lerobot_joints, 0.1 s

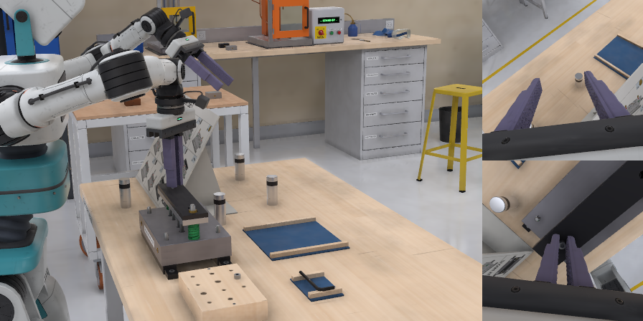R joints 113 34 -105 113 -73 82 -63, 393 -118 144, 0 -1 -100, -66 -75 0, 12. L joints 93 61 -65 114 81 -69 -153, 556 192 322, 67 -37 -64, -48 -88 0, 72. Torso joints 376. Base. Camera 307 -1744 636, 14 95 -27, 99 -16 -3
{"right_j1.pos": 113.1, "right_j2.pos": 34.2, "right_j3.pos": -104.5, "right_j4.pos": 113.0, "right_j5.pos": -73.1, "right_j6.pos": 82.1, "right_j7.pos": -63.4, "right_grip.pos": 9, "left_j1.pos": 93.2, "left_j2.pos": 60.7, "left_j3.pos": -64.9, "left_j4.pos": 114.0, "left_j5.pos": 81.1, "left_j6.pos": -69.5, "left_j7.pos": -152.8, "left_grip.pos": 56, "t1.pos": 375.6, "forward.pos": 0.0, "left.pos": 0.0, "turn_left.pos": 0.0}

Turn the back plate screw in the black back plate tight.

{"right_j1.pos": 114.6, "right_j2.pos": 34.1, "right_j3.pos": -106.2, "right_j4.pos": 113.5, "right_j5.pos": -72.1, "right_j6.pos": 80.9, "right_j7.pos": -37.0, "right_grip.pos": 0, "left_j1.pos": 93.2, "left_j2.pos": 60.8, "left_j3.pos": -64.9, "left_j4.pos": 114.0, "left_j5.pos": 81.2, "left_j6.pos": -69.4, "left_j7.pos": -152.9, "left_grip.pos": 56, "t1.pos": 375.6, "forward.pos": 0.0, "left.pos": 0.1, "turn_left.pos": 0.0}
